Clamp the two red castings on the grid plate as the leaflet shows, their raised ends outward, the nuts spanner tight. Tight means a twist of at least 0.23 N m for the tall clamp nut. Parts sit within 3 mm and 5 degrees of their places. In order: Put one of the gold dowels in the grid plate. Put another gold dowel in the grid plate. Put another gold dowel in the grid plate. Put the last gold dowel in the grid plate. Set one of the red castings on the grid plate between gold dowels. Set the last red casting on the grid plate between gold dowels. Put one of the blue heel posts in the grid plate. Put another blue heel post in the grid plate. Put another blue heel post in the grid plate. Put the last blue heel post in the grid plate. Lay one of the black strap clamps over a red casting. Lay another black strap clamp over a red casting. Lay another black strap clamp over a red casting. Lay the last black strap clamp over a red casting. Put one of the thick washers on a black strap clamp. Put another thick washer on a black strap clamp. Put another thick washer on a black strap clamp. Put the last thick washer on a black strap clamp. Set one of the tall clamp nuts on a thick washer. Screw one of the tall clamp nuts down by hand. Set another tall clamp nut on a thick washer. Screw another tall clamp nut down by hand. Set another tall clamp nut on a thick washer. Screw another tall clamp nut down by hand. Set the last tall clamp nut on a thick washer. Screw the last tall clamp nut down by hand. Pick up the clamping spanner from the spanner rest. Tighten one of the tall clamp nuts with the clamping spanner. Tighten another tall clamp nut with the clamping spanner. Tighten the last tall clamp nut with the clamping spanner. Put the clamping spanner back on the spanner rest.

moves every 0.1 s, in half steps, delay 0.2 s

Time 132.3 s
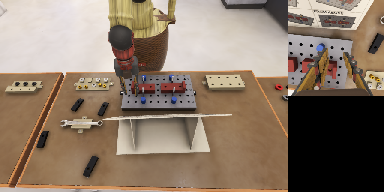C554 R477643362501600500400501491038e485492429

R385506493501524502500
R388520494501526502500
R404544494499526503500
R424568493499524503500
R452580498499520503500
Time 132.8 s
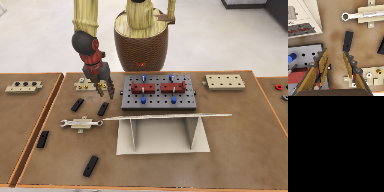C554 R451645360502600500401502510038e471496426

R474578499499518503500
R492562502499512503500
R499544503499506503500
R501522502
R501508502
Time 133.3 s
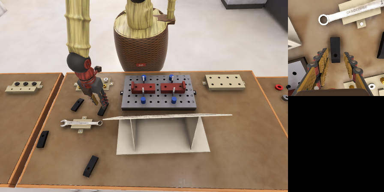C554 R439664359501600501404501527038e462508416

hold
R502498503
hold
hold
R503496501
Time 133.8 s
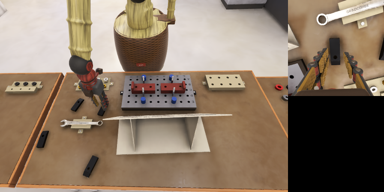C554 R438667359500600500404500528038e461510414

R505498501
hold
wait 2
R502510503
R502524503
R502530503
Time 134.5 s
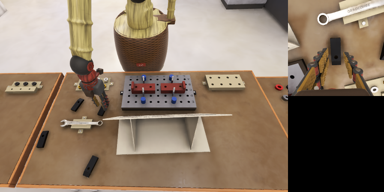C554 R439667359500600500404500528038e462510414

R501522502
R501510502
hold
hold
hold
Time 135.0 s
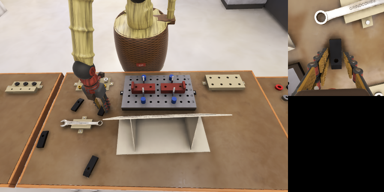C554 R439673359500600501404500528038e460514411

R501496502500500500483
hold
hold
hold
hold
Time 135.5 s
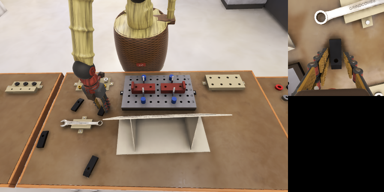C554 R439673359500600500404500528037e460514411

hold
hold
R501498502500500500492
hold
hold
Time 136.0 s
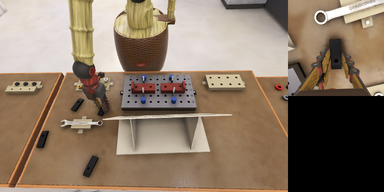C554 R439673359501600500404500528027e460514411

hold
hold
hold
R502474503
R504450502
R506418503498496501500
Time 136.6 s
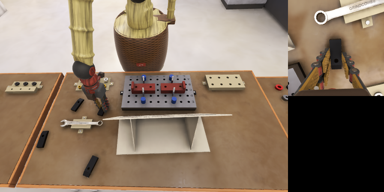C554 R439673359501600500404500528027e460514411

R515402505500492500500
R528394509500490500500
R544400511500490500500
R567420516500490500500
R587442518502488499500
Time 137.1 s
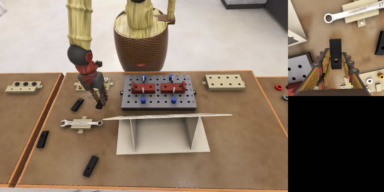C554 R442654360500600500403500523027e466501421

R601466522502488499500
R605482524502488499500
R606492526501490497500
R606494526501490497500
R602496524499490498500
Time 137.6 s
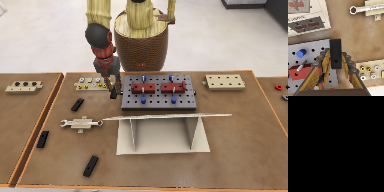C554 R463641364499600500401499514027e479491431

R597498522499490498500
R581504520501492497500
R565510515501492497500
R541518511
R520522507
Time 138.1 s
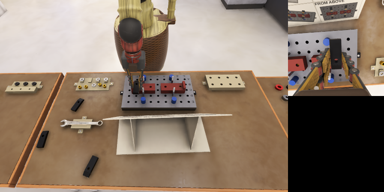C554 R488642370499600500400499506027e489489435

R505514504
hold
hold
hold
R499496503
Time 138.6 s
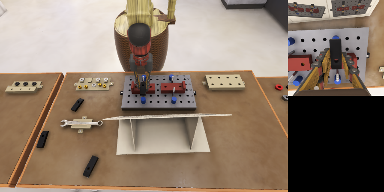C554 R494646371500600501400500503027e492491433

hold
R497498502
hold
R497496502
hold
